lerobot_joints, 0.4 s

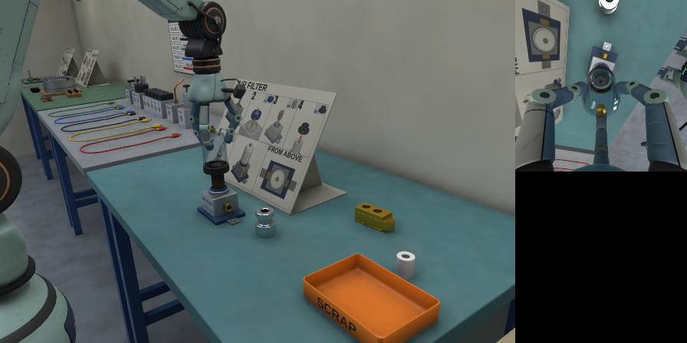R joints -13 8 105 -3 57 -153, 415 97 185, 0 0 -100, -98 22 0, 48, tips 0 -32 146, 27 16 146, -28 17 146. Torso joints 205. Base. Camera 19 -712 439, 50 79 -35, 83 -55 -6
{"j1.pos": -13.2, "j2.pos": 8.0, "j3.pos": 104.9, "j4.pos": -2.6, "j5.pos": 57.0, "j6.pos": -152.8, "grip.pos": 34, "thumb_x.pos": 0.0, "thumb_y.pos": -31.7, "thumb_z.pos": 146.1, "index_x.pos": 27.4, "index_y.pos": 16.5, "index_z.pos": 146.1, "middle_x.pos": -27.9, "middle_y.pos": 16.9, "middle_z.pos": 146.1, "t1.pos": 205.0, "forward.pos": 0.0, "left.pos": 0.0, "turn_left.pos": 0.0}

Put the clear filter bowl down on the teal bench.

{"j1.pos": -19.3, "j2.pos": 6.6, "j3.pos": 99.8, "j4.pos": -3.4, "j5.pos": 64.1, "j6.pos": -99.8, "grip.pos": 24, "thumb_x.pos": 0.0, "thumb_y.pos": -4.5, "thumb_z.pos": 134.1, "index_x.pos": -3.8, "index_y.pos": -4.1, "index_z.pos": 127.2, "middle_x.pos": 3.1, "middle_y.pos": -4.1, "middle_z.pos": 128.1, "t1.pos": 205.0, "forward.pos": 0.0, "left.pos": 0.0, "turn_left.pos": 0.0}
